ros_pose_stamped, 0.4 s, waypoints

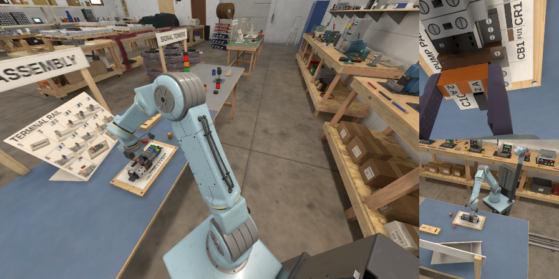R 531 124 952, 0 -1 -100, -86 -52 1, 45. Base. Camera 5 133 1465, 58 -46 -67, -62 -78 0
pose: {position: {x: 0.5308, y: 0.1238, z: 0.9516}, orientation: {x: 0.871, y: -0.491, z: 0.000, w: 0.003}}
gripper: {position: 0.0449}
base: {forward: 0.0000, left: 0.0000, turn_left: 0.000}

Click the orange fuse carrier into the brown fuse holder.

pose: {position: {x: 0.5307, y: 0.1238, z: 0.9516}, orientation: {x: 0.871, y: -0.491, z: 0.000, w: 0.002}}
gripper: {position: 0.0599}
